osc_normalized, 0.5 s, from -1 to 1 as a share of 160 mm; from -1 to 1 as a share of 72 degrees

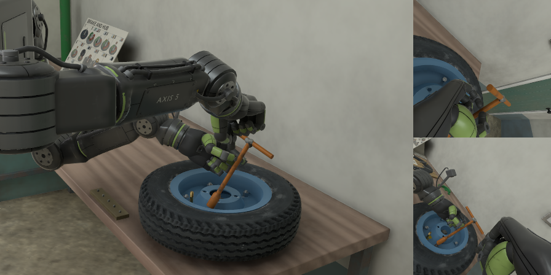R 510 -132 279, 15 27 -95, 47 83 31, 0, tips 21 44 81, 17 47 124, 6 44 75, -10 40 66, -22 39 60. L 547 0 188, 57 -82 -10, -71 -55 45, 1, tips 18 -37 106, 18 -60 107, 6 -45 63, -10 -43 56, -22 -42 51. Base. Camera 381 -992 607, 9 93 -34, 100 -7 7

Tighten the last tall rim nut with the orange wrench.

[-0.003, -0.002, 0.001, 0.000, 0.000, 0.000, 1.00, 0.000, 0.000, 0.000, 0.000, 0.000, 0.000, 0.000, 0.000, 0.000, 0.000, 0.000, 0.000, 0.000, 0.000, 0.000, 0.001, -0.001, 0.000, 0.000, 0.001, -0.003, 0.99, 0.000, 0.000, 0.000, 0.000, 0.000, 0.000, 0.000, 0.000, 0.000, 0.000, 0.000, 0.000, 0.000, 0.000, 0.000, 0.000, 0.000, 0.000]
